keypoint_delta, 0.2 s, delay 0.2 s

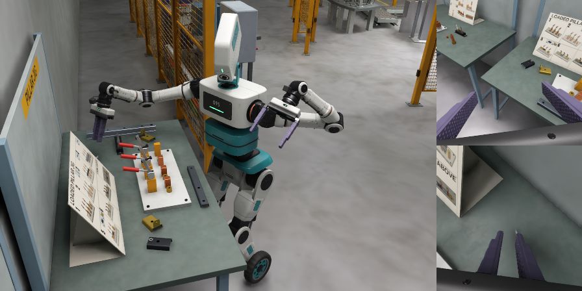R -605 985 1819, -23 92 -31, -80 1 61, 25. L 203 780 1464, -55 60 -59, -81 -19 56, 128. Base. Camera 1130, 0 49 87, 100 -1 0

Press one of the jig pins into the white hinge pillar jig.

R456563500554513538523512517 L500500500 B500500500
